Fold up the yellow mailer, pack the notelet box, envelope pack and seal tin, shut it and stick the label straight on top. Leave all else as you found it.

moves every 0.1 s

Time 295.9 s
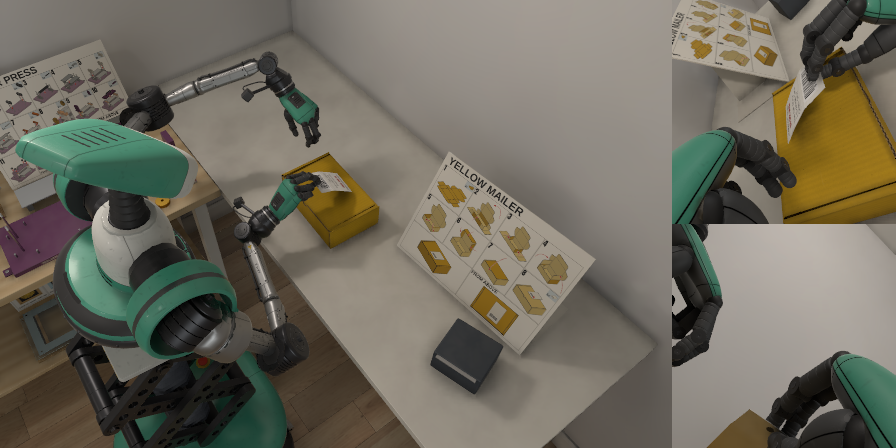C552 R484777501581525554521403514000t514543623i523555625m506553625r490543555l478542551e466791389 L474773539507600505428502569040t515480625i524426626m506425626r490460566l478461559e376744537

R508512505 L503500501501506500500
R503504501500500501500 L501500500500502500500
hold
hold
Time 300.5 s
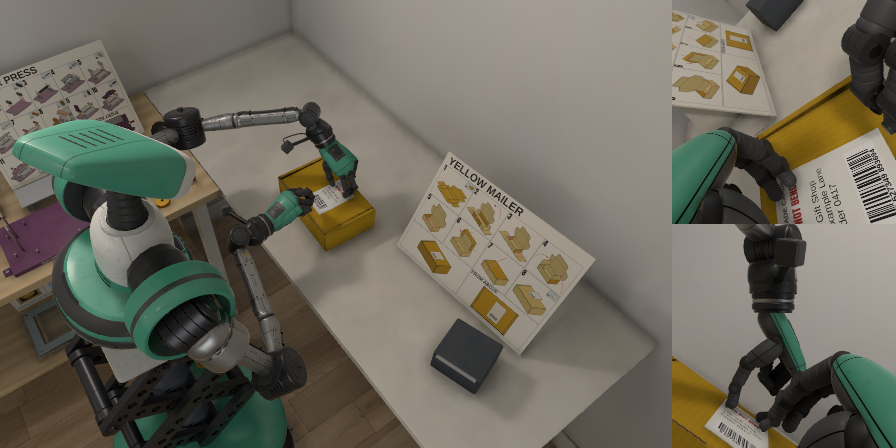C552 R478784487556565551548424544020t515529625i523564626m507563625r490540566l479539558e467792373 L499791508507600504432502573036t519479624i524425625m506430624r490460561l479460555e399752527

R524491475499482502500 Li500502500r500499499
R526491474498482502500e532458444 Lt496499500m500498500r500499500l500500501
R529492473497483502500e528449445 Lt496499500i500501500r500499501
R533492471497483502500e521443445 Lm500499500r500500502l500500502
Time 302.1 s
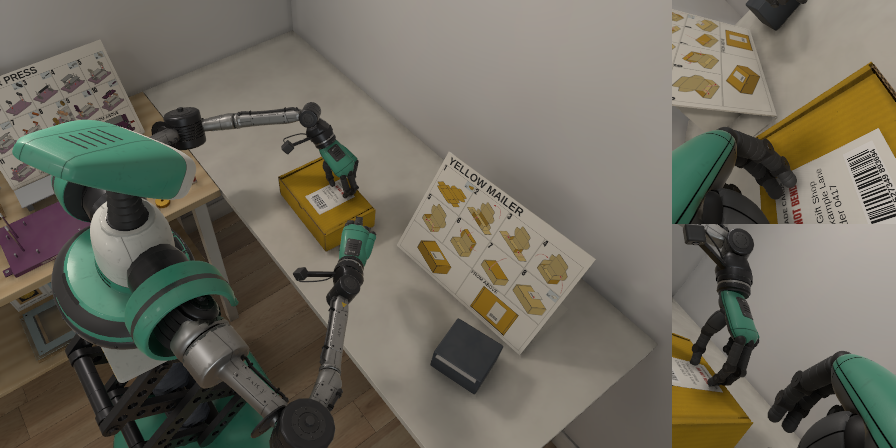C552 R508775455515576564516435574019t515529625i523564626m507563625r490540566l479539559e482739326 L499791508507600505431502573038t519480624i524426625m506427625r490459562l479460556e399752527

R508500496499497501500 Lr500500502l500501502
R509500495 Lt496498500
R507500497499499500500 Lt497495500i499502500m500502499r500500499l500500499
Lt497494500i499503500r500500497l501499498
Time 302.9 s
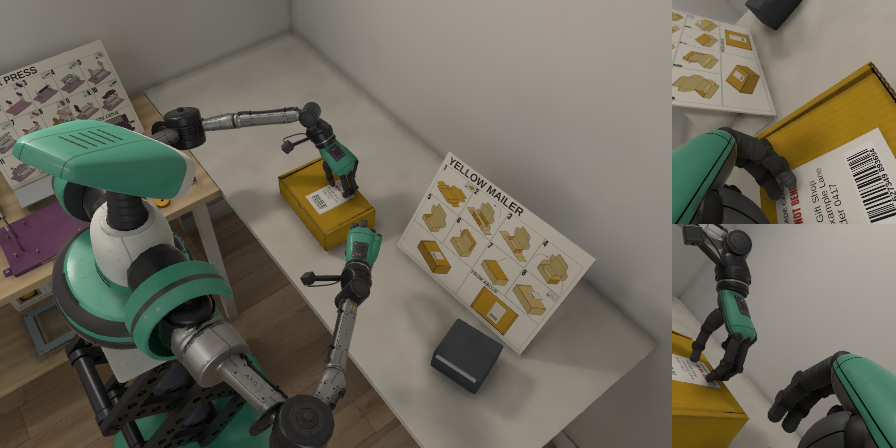C552 R511774452513576563514435575019t515529625i523564626m507563625r490540566l479539559e482734325 L499791508507600505432501573037t519479624i524426625m506428624r490459559l478459554e399752527

R502502503 Lr500500501
R503503504 Lt496499500i500501500r500500502l501501501
R504503503 L501515503500500500500t496500500m500499500r500500503l501501502
Ll501501502
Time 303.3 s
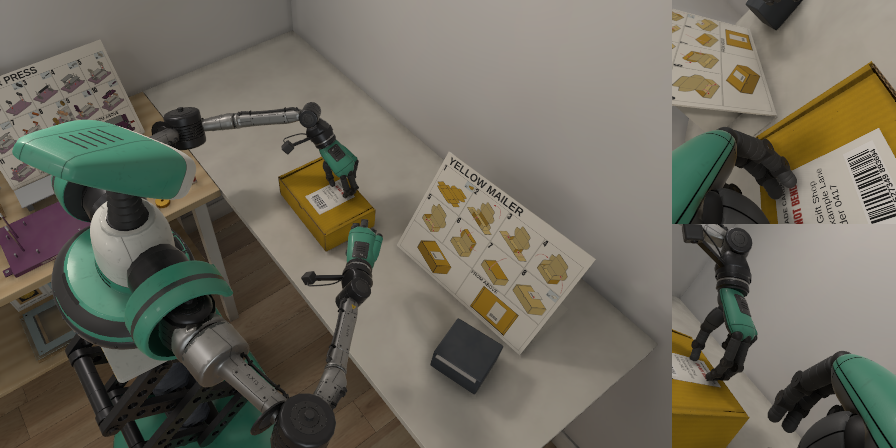C552 R511775453513576563514436575019t515529625i523564626m507563625r490540566l479539559e483734326 L499791508507600505431502573038t519480624i524426625m506427625r490459562l479460556e399752527

Lr500500502l500500502
hold
L501514504t496497500i499502500m500501500
L505512504t496496500r500500499l500500499
L508510505500501500500r500500498l500500498
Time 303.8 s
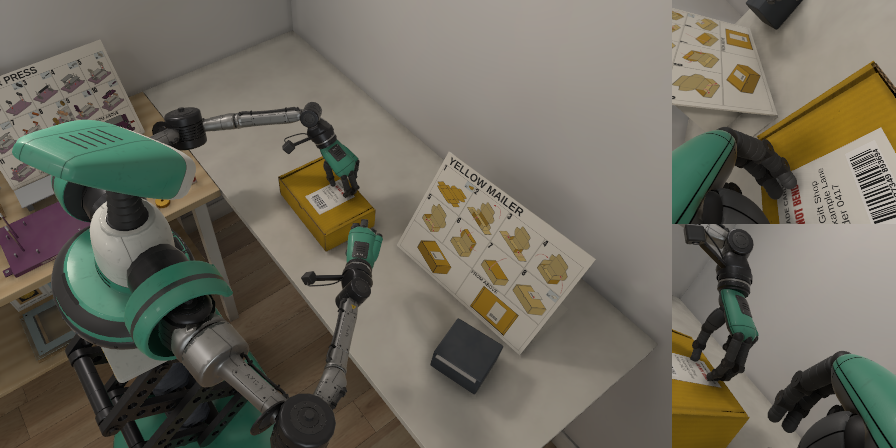C552 R511775453513576563514436575019t515529625i523564626m507563625r490540566l479539559e483734326 L500791508507600505431501573037t520479624i524428625m506427625r490459562l478460557e400752527

L506508503r500500498
L500507499t496498500i500499500
L493507495t495499500m500499500l501500500e490502505
L487507491r500500501l501500501e485502507
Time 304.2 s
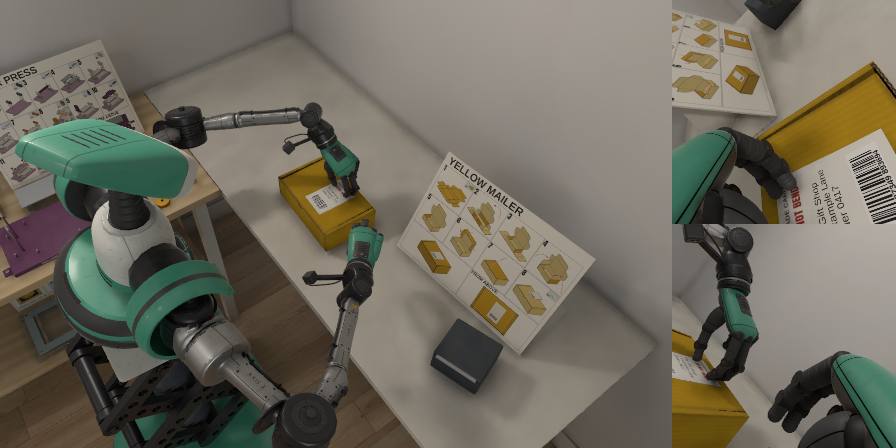C552 R512775453512577563514436575019t515529625i523564626m507563625r490540566l479539559e483734326 L499791507507600505432501573036t514478624i523428624m506427625r490459561l479460555e399752527

L484507489t500500501i501498501r500500502
L482507489t502501501l500500502
L482507489r500500502
L482507489t503502500m500499500
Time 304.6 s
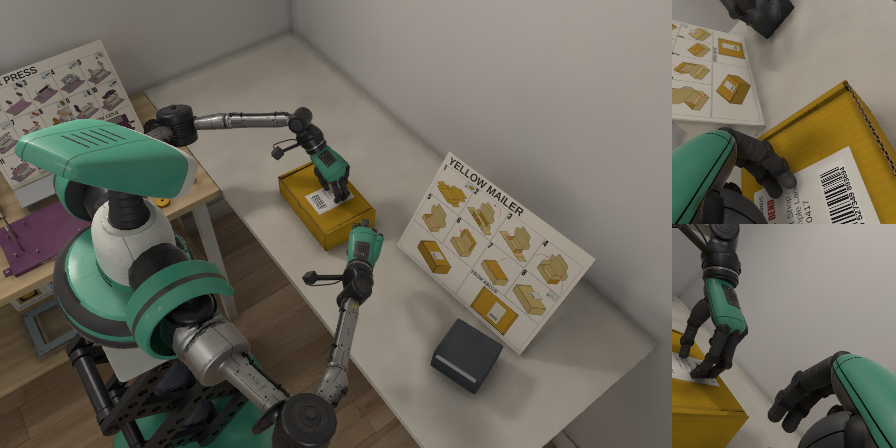C552 R512775453512577563514436575019t515529625i523564626m507563625r490540566l479539559e483734326 L493792503508600505432502573036t512478624i523427625m506427625r490459563l478460557e393753530

L482507489i500499500l501501501
L482507489500501501500r500500501
L482507489
L483507490
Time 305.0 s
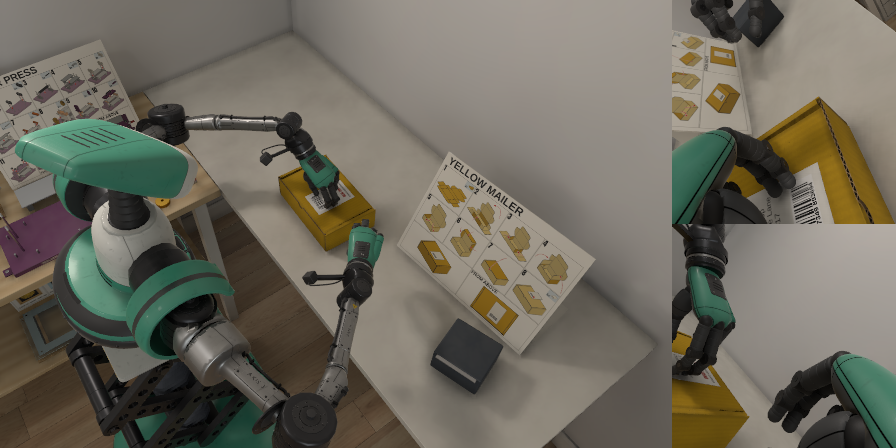C552 R512775453512577563514436575019t515529625i523564626m507563625r490540566l479539559e483734326 L487792499509599505432502574037t513478624i523426625m507426625r490459564l479461558e387754532

L489507494
hold
hold
L498504499t502500501i501500500m500501500
L497491500
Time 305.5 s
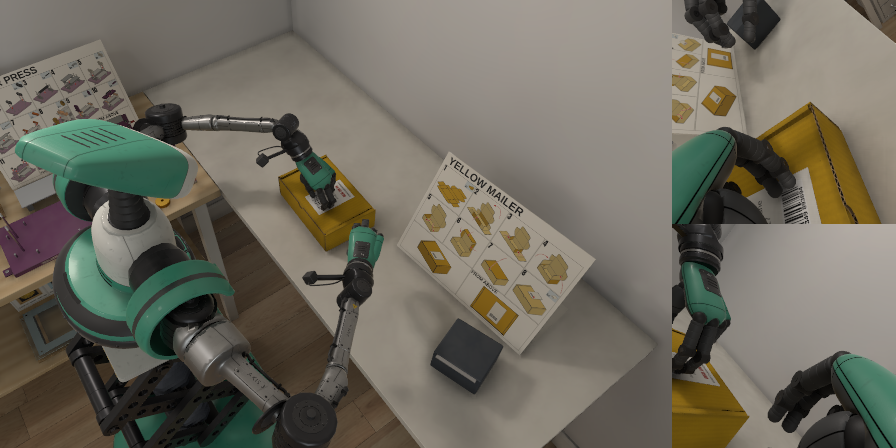C552 R512775453512577563514436575019t515529625i523564626m507563625r490540566l479539559e483734326 L484792497508600505432501574037t513478624i523426625m506426625r490459565l479461558e385754532

L497477501r500500499l500499499
L495469507499499500500t501502500m500499500r500500502l500500501
L489473514499496501500r500500502
L482480525499493501500e479487509
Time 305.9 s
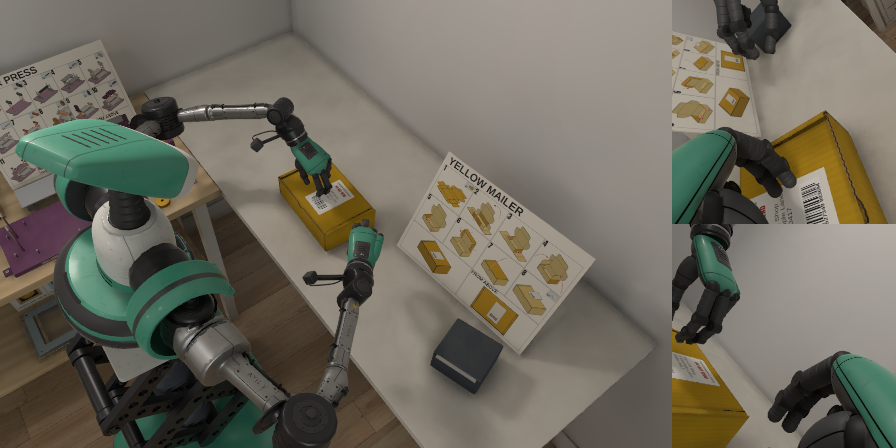C552 R512775453512577563514436575019t515529625i523564626m507563625r490540566l479539559e483734326 L481782501507600505430501572039t515480624i524426625m507426625r490459566l479461559e383750534

L476486534499491501500
L473490539498490502500
L472491540498490502500
L472492540498489502500
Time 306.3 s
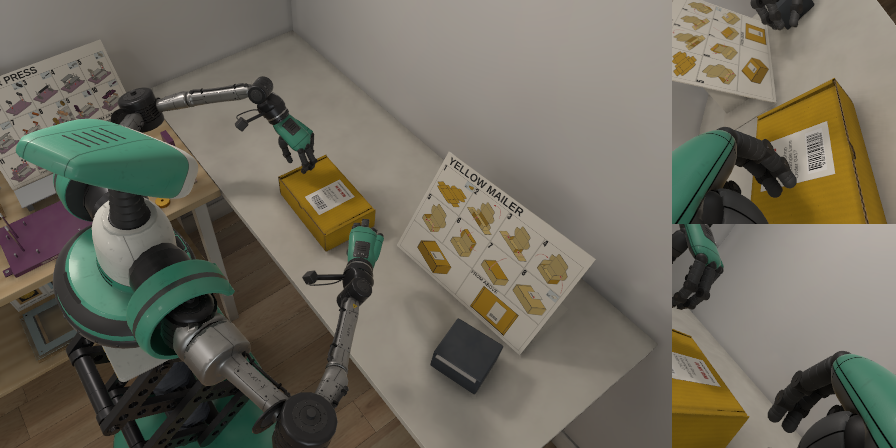C552 R512775453512577563514436575019t515529625i523564626m507563625r490540566l479539559e483734326 L469776519504600503420502559039t515480624i524426625m507426625r490459566l479461559e369746537

L472491540499489502500
L472491540499490502500
L472491540498490502500
L472491541498489502500e475487499
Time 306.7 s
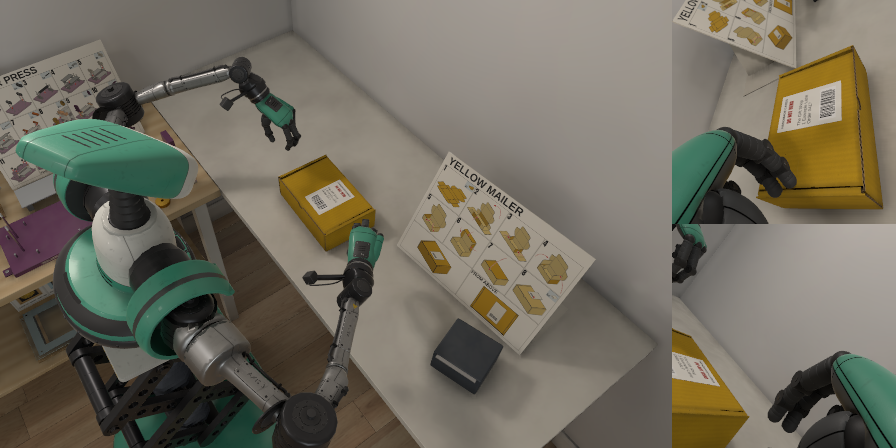C552 R512775453512577563514436575019t515529625i523564626m507563625r490540566l479539559e483734326 L457772536501600501411501546039t515480624i524426625m507426625r490459566l479461559e357742538

L474492538499490502500
L484495523500494501500
L495499507500498501500
L500500501
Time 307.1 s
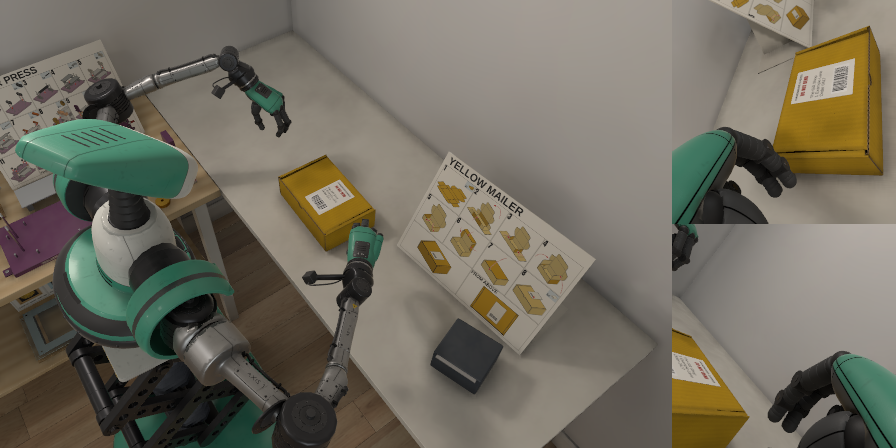C552 R512775453512577563514436575019t515529625i523564626m507563625r490540566l479539559e483734326 L451771544500600500408500539039t515480624i524426625m507426625r490459566l479461559e351739537

hold
L500500500500500500500
hold
L500500499
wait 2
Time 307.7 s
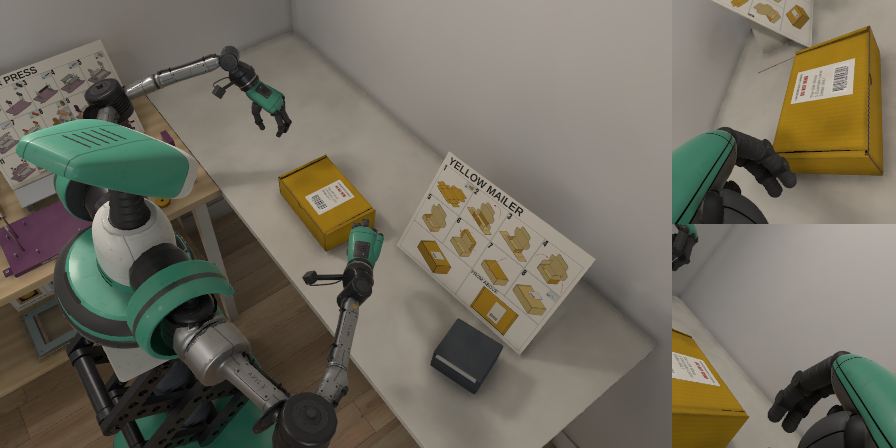C552 R512775453512577563514436575019t515529625i523564626m507563625r490540566l479539559e483734326 L452771544500600500408500539039t515480624i524426625m507426625r490459566l479461559e351739537

hold
hold
hold
hold
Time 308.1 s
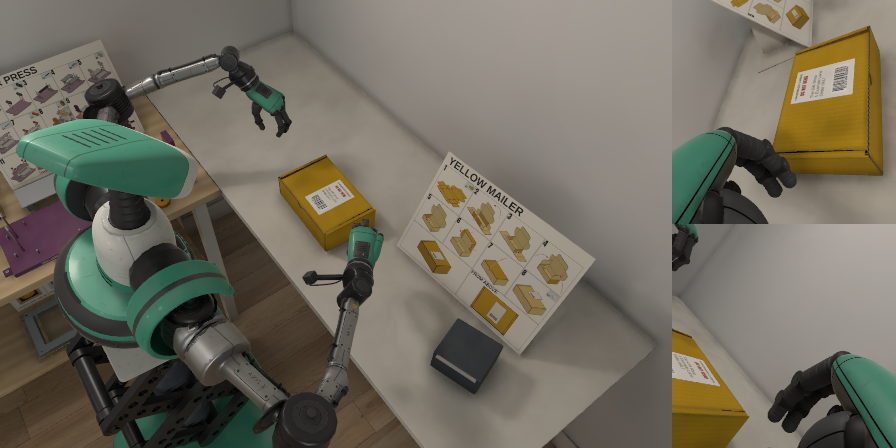C552 R512775453512577563514436575019t515529625i523564626m507563625r490540566l479539559e483734326 L452771544500600500408500539039t515480624i524426625m507426625r490459566l479461559e351739537

hold
hold
hold
hold
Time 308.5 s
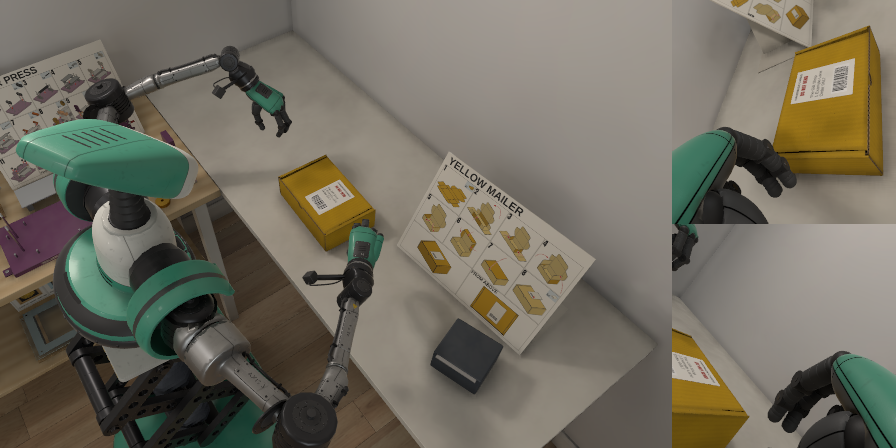C552 R512775453512577563514436575019t515529625i523564626m507563625r490540566l479539559e483734326 L452771544500600500408500539039t515480624i524426625m507426625r490459566l479461559e351739537

done
